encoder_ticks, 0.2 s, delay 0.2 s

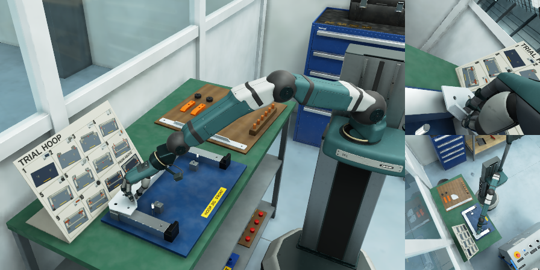R joints 50 65 59 7 -6, 576 -604 897, 9 -20 -97, 68 -70 21, 0, tips 14 41 124, 23 53 125, 5 55 125. Torso joints 647. Base. Camera 1295 10 1746, -74 -38 -55, -46 89 1
2621,2785,2715,2130,1982,0,14,41,124,23,53,125,5,55,125,647,0,0,2048

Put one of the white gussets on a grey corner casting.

2622,2791,2711,2130,1977,0,20,69,110,19,35,116,5,43,119,647,0,0,2048
